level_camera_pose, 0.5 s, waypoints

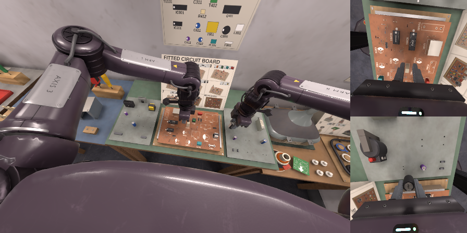R 312 559 291, 0 100 0, -15 0 -99, 29. L 46 541 311, 0 100 0, 15 0 99, 21. Base. Camera 634, 0 85 52, 100 0 0
R578640323500600500485500401029 L512635328500600500515500599021 B500500500

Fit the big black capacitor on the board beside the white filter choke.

R557629315500600500485500401019 L466638339500600500515500599030
